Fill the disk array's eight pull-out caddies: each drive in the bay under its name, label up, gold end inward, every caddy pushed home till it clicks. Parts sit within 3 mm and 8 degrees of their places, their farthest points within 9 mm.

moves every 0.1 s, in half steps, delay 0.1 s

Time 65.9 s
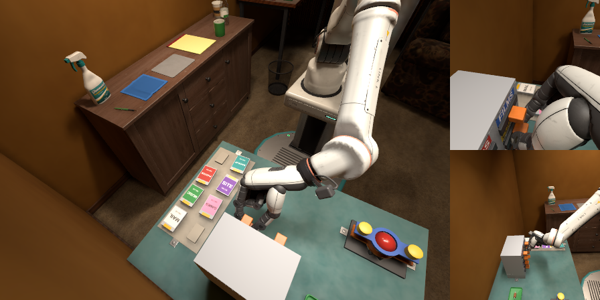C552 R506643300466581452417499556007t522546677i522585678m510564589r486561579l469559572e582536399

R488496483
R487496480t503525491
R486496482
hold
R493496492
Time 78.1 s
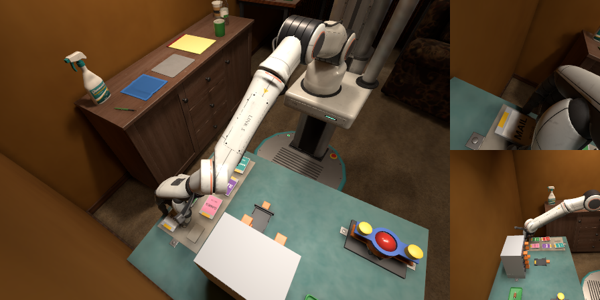C552 R446677320486597479416499554037t521526676i522607678m509562605r486557594l470556584e545569391

Rt500505500i500495500
Rt500504500i500494500
Rt500504500
Rt500502500i500496499
Rt501509499i501490498m500500497r500501497l500500498
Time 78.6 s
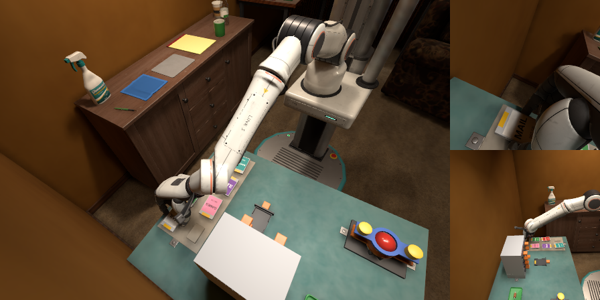C552 R446677320486597479416499554031t521530677i522602678m509561605r486557594l470556584e545569391

Rt501516497i501483496m500500495r500500496l501500496
Rt502519496i502482496r500500496
R500494500t501520496i502481496m500500495r500500496l501501496
R502480501m500500496r500500496l501501496
R504466502m500500496r500501496
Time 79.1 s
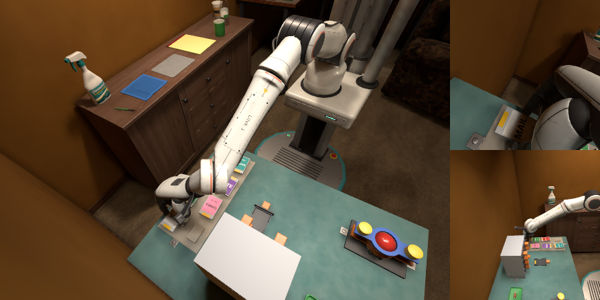C552 R446676320486597479416500554029t521531676i522601678m509562598r486557588l470557579e546568391

R516462508m500500496r500501496l500501497
R534470517m500500496r500501496l500501497
R563480526m500500496r500501496l500501497
R585492535m500501496r499501497l500501497
R599500540
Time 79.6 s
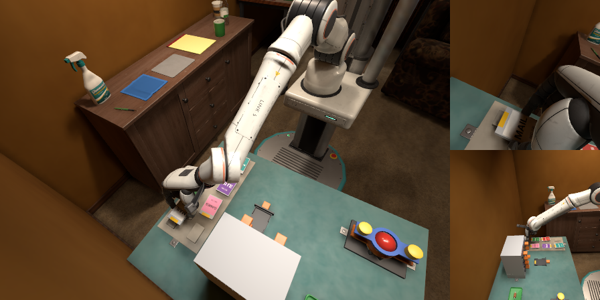C552 R455669324485597478416499554029t521531677i522601678m509562592r486558582l470558575e550558394

R603502540501498498500m500502497r499502498l500501498
R603502535
R607502528
R608502515r500502499
R611502501
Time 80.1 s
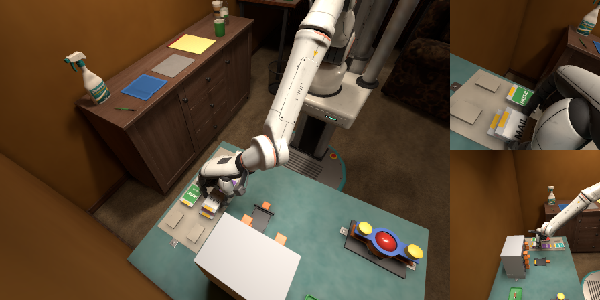C552 R483670332485596478415499553030t521531677i521601678m509564589r486560580l469559572e564543400

R608502484
R605504472
R597504461
R588502452
R565502458
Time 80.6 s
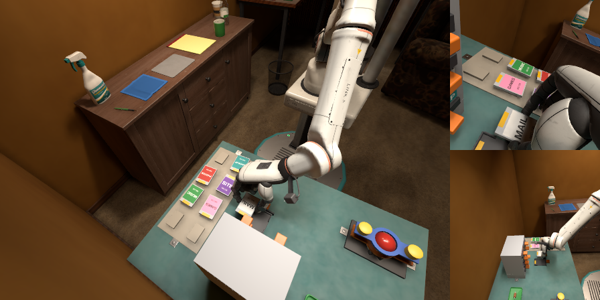C552 R513671324485597479416499554030t521531677i521601678m509564589r486561579l469559572e578540396

R540502473
R518500486499498497500
hold
hold
hold
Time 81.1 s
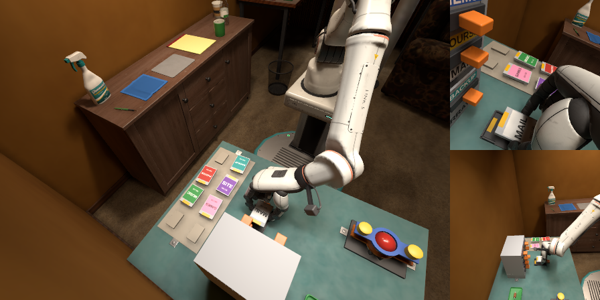C552 R519671320486597479415499553030t521531677i521601678m509564589r486561579l469559572e580541394

hold
hold
R498498504
hold
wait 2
R496506494
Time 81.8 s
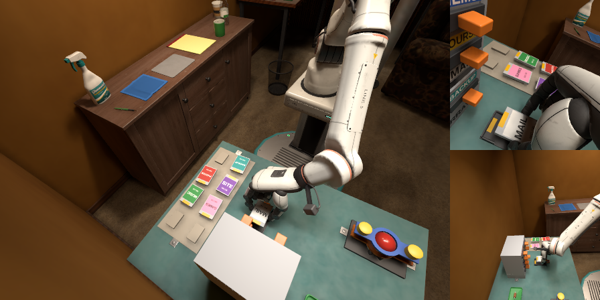C552 R519671320486597478415500553030t521531677i521601678m509564589r486561579l469559572e580541394

R491516487497500501500
R490524484
R494526490497502501500
R495520496
R498512499t501515497i501486497
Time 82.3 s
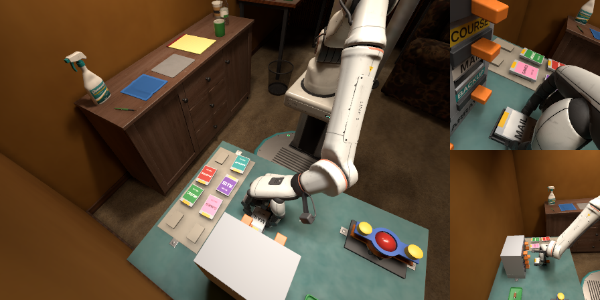C552 R517677316486596477416500554030t521531677i521601678m509564589r486561579l469559572e579545390

R499504502t500505499i500495499
R501500503t500499500i500501500
Ri501501500
Rt500498500i501501500
Rt500497500i500502500
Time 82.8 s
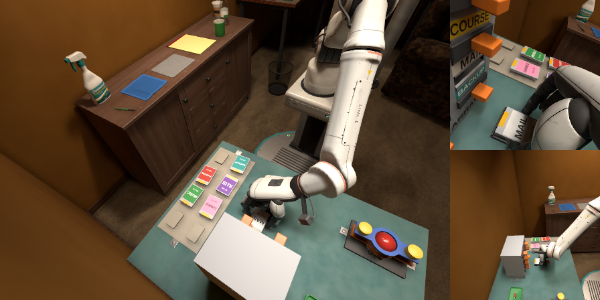C552 R516678316486596477416500554032t521530676i522604678m509564589r486561579l469559572e578546389

Rt500494500i500504500m500499503r500499502l500499502
Rt500494500i500504500m500499508
Rt500495500m500497511r500497508l501497507
Rt500497500m500498510r500498506l501498504
R501496503m500500508l501498508
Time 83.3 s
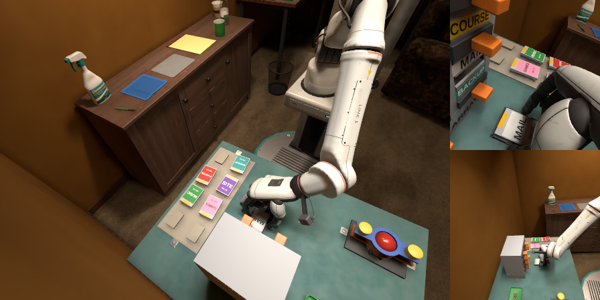C552 R517678316486596477416500554039t521524676i522608678m509561598r486558585l469557577e578546389

R501484503m500501505r500500503
R500470504t500503500i500497500m500501503r500499507l501499506
R506468514495500502500t500510500i500492500m500500502
R514474527491500505500t500513500i500489500
R524486541487498509500t500503500i500497500m500501500r500500501
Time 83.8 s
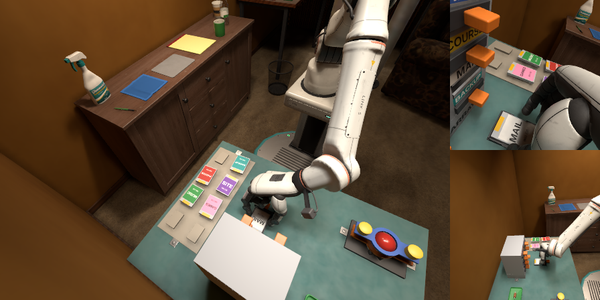C552 R518672319484595474415501553029t521531676i522601678m509562605r486557594l470555585e580541394

R532496553480498513500t501508499i501492499m500500497r500501497l500501497
R533504559480500514500t500502500i500497500m500500501r500501500l500501500
R531504551481500511500i499497500m500500501r500500501
R523504538488500507500i499499500l501500501
R514502525493500505500t501509498i501490498m500500497r500500498l501500498
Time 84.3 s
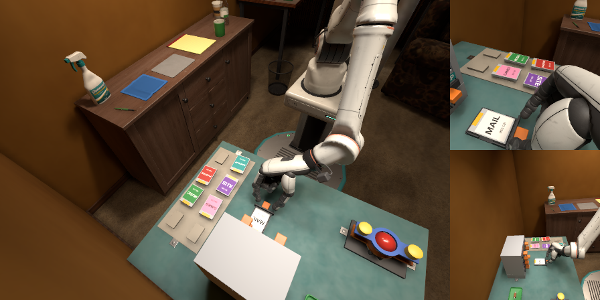C552 R526672331475587458415500552022t522536676i522597678m509562605r486557594l470556585e586534402

R505500512t500501500i500498500m499500500r499500500l500499500
Rt500507499i500493499m500500498r500500498l500500498
R499498502t499496501i499505501m500500502r500500502l500500501
Rr500500501
R499500502
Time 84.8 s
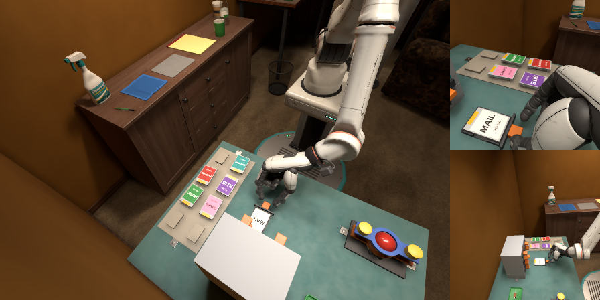C552 R526672332473587458415499552016t522540676i522593678m509562604r486557593l470556584e586533402

R495510497498502499500
R492520494
R492524494
R495522496
R496512498
